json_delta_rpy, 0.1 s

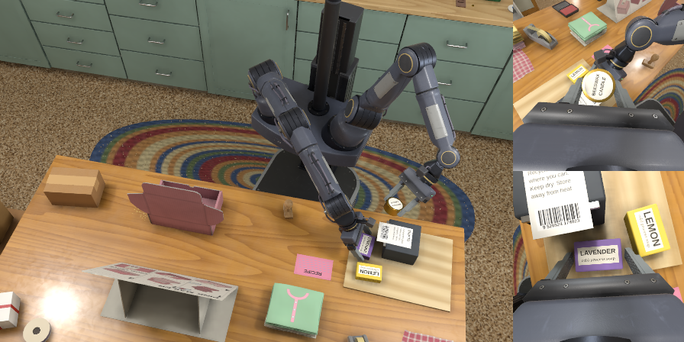R 459 387 32, -5 52 -85, 99 10 0, 97. L 391 433 228, 65 -41 -64, -53 -85 0, 56. Base. Camera 1338 440 1627, -51 -27 -82, -46 89 -1

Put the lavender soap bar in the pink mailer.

{"right": {"position": {"x": 0.1, "y": 0.4, "z": -0.3}}, "left": {"grip": 0.48}}
